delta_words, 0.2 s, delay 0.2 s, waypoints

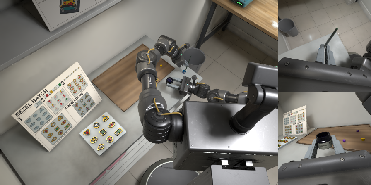R 239 1179 795, -96 0 30, 30 0 96, 42. L 353 1166 928, 64 76 8, 14 0 -99, 5. Base. Camera 1267, 4 86 52, 100 -4 0

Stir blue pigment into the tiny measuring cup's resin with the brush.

R right 2 away 1 tipright 1 close 9 L left 6 near 1 tipaway 0 close 5 B500500500
